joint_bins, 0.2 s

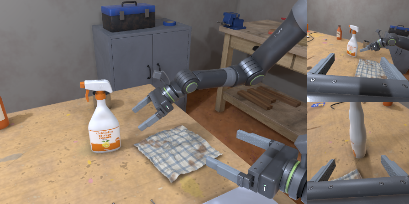R joints 14 27 82 11 -44 19, 642 -442 891, 79 -19 -59, -24 -97 1, 110. L joints 26 -6 76 76 -66 107, 601 -58 1014, 29 -95 -7, -95 -29 6, 110. Torso joints 798. Camera 943 256 1363, -40 -78 -47, -89 46 0

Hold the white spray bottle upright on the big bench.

135 122 109 117 149 134 255 128 128 128 128 128 128 255 128
